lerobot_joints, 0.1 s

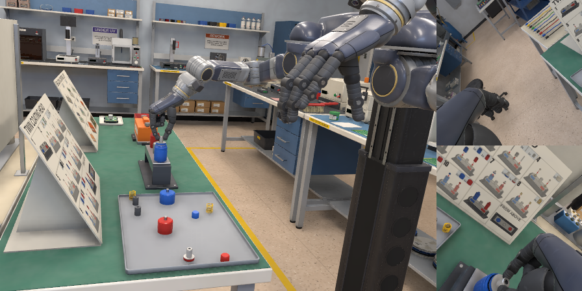R joints 79 78 -92 110 58 -61 35, 478 -319 1013, -1 0 -100, 100 0 -1, 1, tips 15 36 124, 16 59 125, 7 45 65, -10 42 58, -22 42 52. L joints 94 88 -46 112 94 -96 18, 361 380 1226, 0 0 -100, -100 0 0, 96, tips 15 12 123, 21 -106 124, 4 -106 125, -13 -107 122, -28 -104 102. Torso joints 644. Base. Camera 664 867 1314, -29 -92 -26, -96 28 8
{"right_j1.pos": 79.3, "right_j2.pos": 78.2, "right_j3.pos": -91.6, "right_j4.pos": 109.8, "right_j5.pos": 58.0, "right_j6.pos": -61.3, "right_j7.pos": 35.3, "right_grip.pos": 1, "right_thumb_x.pos": 15.0, "right_thumb_y.pos": 36.0, "right_thumb_z.pos": 124.2, "right_index_x.pos": 15.8, "right_index_y.pos": 58.6, "right_index_z.pos": 125.0, "right_middle_x.pos": 6.8, "right_middle_y.pos": 44.9, "right_middle_z.pos": 64.8, "right_ring_x.pos": -9.7, "right_ring_y.pos": 41.7, "right_ring_z.pos": 57.6, "right_little_x.pos": -21.8, "right_little_y.pos": 41.6, "right_little_z.pos": 52.3, "left_j1.pos": 94.2, "left_j2.pos": 88.5, "left_j3.pos": -45.9, "left_j4.pos": 112.3, "left_j5.pos": 94.1, "left_j6.pos": -96.3, "left_j7.pos": 18.0, "left_grip.pos": 100, "left_thumb_x.pos": 15.1, "left_thumb_y.pos": 12.0, "left_thumb_z.pos": 123.1, "left_index_x.pos": 21.1, "left_index_y.pos": -105.7, "left_index_z.pos": 124.2, "left_middle_x.pos": 4.0, "left_middle_y.pos": -106.2, "left_middle_z.pos": 125.3, "left_ring_x.pos": -12.5, "left_ring_y.pos": -106.9, "left_ring_z.pos": 121.5, "left_little_x.pos": -28.1, "left_little_y.pos": -104.4, "left_little_z.pos": 102.2, "t1.pos": 644.3, "forward.pos": 0.0, "left.pos": 0.0, "turn_left.pos": 0.0}

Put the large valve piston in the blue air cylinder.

{"right_j1.pos": 79.4, "right_j2.pos": 77.2, "right_j3.pos": -92.6, "right_j4.pos": 109.6, "right_j5.pos": 56.6, "right_j6.pos": -60.6, "right_j7.pos": 35.5, "right_grip.pos": 0, "right_thumb_x.pos": 15.6, "right_thumb_y.pos": 41.9, "right_thumb_z.pos": 121.7, "right_index_x.pos": 16.6, "right_index_y.pos": 53.3, "right_index_z.pos": 123.4, "right_middle_x.pos": 6.7, "right_middle_y.pos": 44.3, "right_middle_z.pos": 65.0, "right_ring_x.pos": -9.9, "right_ring_y.pos": 41.2, "right_ring_z.pos": 58.2, "right_little_x.pos": -21.2, "right_little_y.pos": 40.8, "right_little_z.pos": 52.9, "left_j1.pos": 94.2, "left_j2.pos": 88.5, "left_j3.pos": -45.9, "left_j4.pos": 112.3, "left_j5.pos": 94.0, "left_j6.pos": -96.3, "left_j7.pos": 18.0, "left_grip.pos": 100, "left_thumb_x.pos": 15.1, "left_thumb_y.pos": 12.0, "left_thumb_z.pos": 123.1, "left_index_x.pos": 21.1, "left_index_y.pos": -105.7, "left_index_z.pos": 124.2, "left_middle_x.pos": 4.0, "left_middle_y.pos": -106.2, "left_middle_z.pos": 125.3, "left_ring_x.pos": -12.5, "left_ring_y.pos": -106.9, "left_ring_z.pos": 121.5, "left_little_x.pos": -28.1, "left_little_y.pos": -104.4, "left_little_z.pos": 102.2, "t1.pos": 644.3, "forward.pos": 0.0, "left.pos": 0.0, "turn_left.pos": 0.0}
